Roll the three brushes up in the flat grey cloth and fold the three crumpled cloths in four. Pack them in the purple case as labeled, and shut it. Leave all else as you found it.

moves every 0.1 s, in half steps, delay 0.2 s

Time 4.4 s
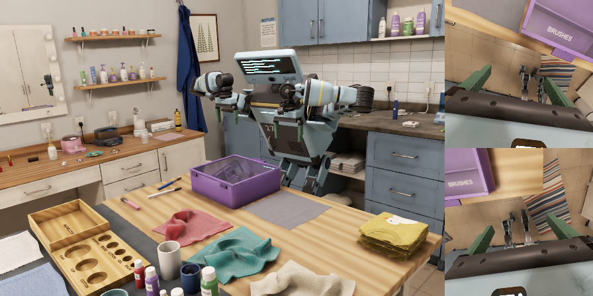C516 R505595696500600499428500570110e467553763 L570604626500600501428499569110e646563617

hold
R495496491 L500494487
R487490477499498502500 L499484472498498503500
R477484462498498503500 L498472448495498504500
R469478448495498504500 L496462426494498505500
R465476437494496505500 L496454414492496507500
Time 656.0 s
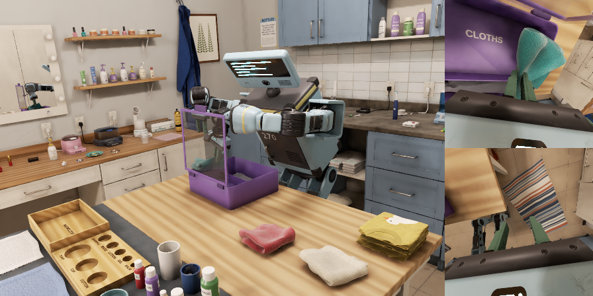C516 R468613724500600500436500577045e474583797 L489625627482595524442470576010e566575576

L505508494
hold
hold
hold
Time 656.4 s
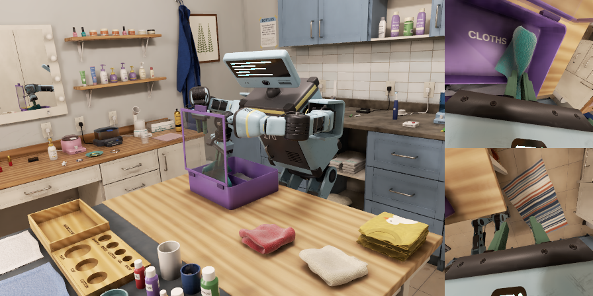C516 R468612724500600500436500577045e474583797 L491628625480595525442468575009e569578573

hold
hold
hold
hold
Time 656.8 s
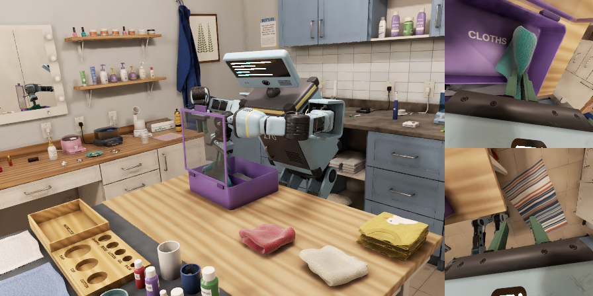C516 R468612724500600500436500577045e474583797 L491628625480595525442468575009e569578573

hold
hold
hold
hold
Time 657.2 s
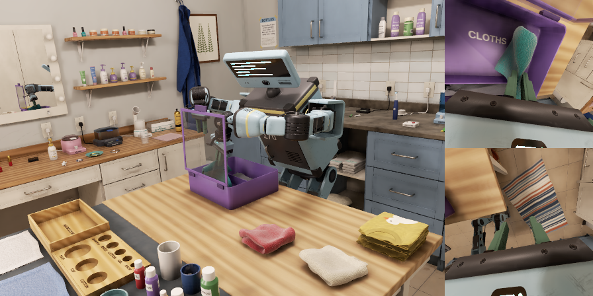C516 R468612724500600500436500577045e474583797 L491628625480595525442468575010e569578573

hold
hold
hold
hold
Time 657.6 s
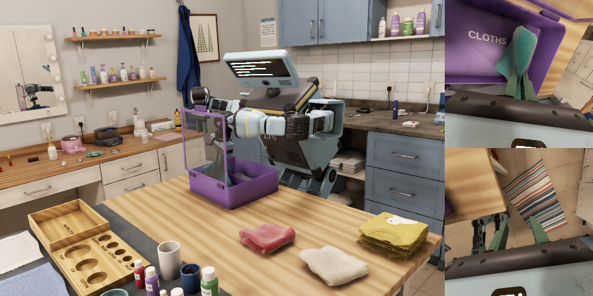C516 R468612724500600500436500577045e474583797 L491628625480595525442468575010e569578573

hold
hold
L504500495
L509502489
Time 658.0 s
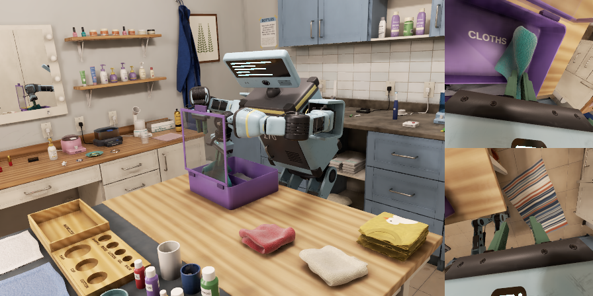C516 R468612724500600500436500577045e474583797 L491628625480595525442468575010e569578573

L516504482
L521506476
L522506474
L522506474e531500483
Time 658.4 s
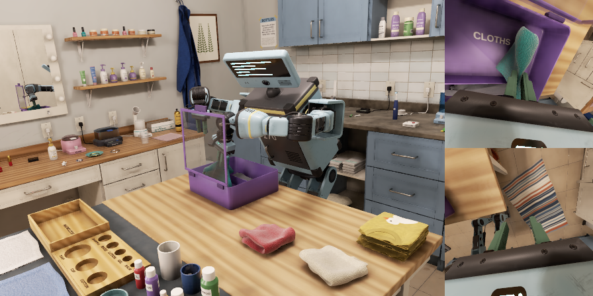C516 R468613724500600500436500577045e474583797 L493628622480595525442468575010e571578572

L521506476
L521508476
L521510476
L521512476
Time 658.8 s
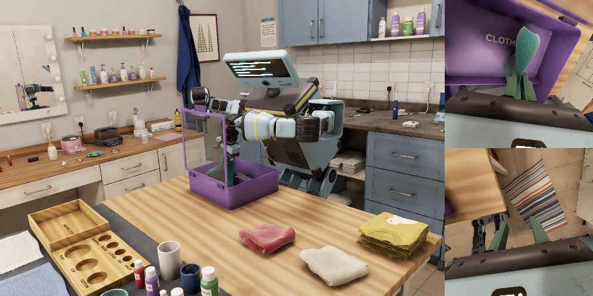C516 R468613724500600500436500577045e474583797 L498630616480595525442468575010e577579568

L521512476
L520514477
L516512482
L511508486
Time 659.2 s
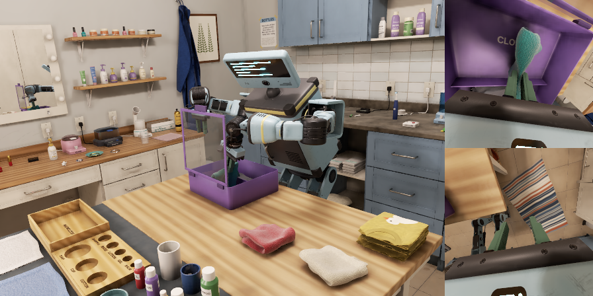C516 R468612724500600500436500577045e474583797 L502632611480595525442468575010e583581566

hold
L501500498
hold
L500500500
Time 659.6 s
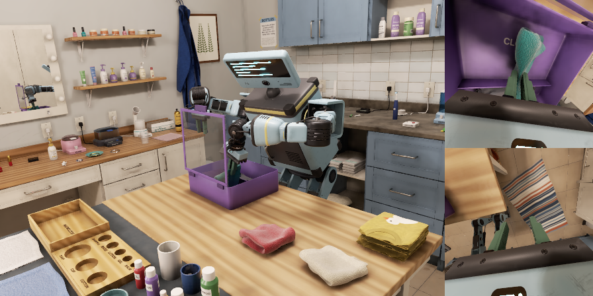C516 R468612724500600500436500577045e474583797 L504634609480595525442468575010e586582564

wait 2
L501506496502500501500
L502512491
L503518487
L503524487
L503528487502498501500e507508498
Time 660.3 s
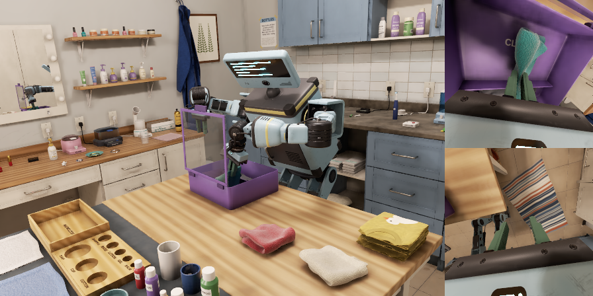C516 R468612724500600500436500577045e474583797 L505636607480595526442468575010e587583564

L501528488
L497526490
L496530495
L494530501
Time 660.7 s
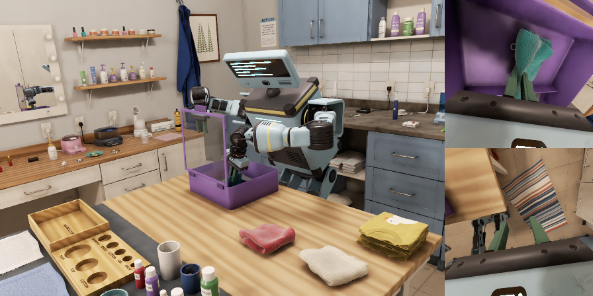C516 R468612724500600500436500577045e474583797 L505641605480594526442467574009e589585563

L493530502
L493524502
L495518504
hold
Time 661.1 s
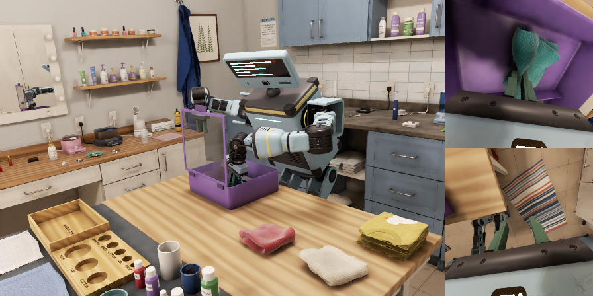C516 R468613724500600500436500577045e474583797 L504648604480594526442467574009e588589564

hold
hold
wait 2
L496486505498500499500
L493468509
